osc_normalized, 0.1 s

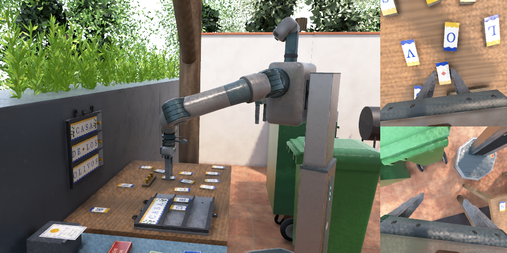R 345 -415 1036, 0 0 -100, 0 100 0, 128. L 550 331 815, 0 0 -100, -41 91 0, 46. Base. Camera -401 1556 1367, 55 -82 -18, -83 -56 1

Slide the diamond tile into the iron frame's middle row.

[0.000, 0.000, 0.000, 0.000, 0.000, 0.000, -1.00, 0.000, 0.000, 0.000, 0.000, 0.000, 0.000, 0.91, 0.000, 0.000, 0.000]
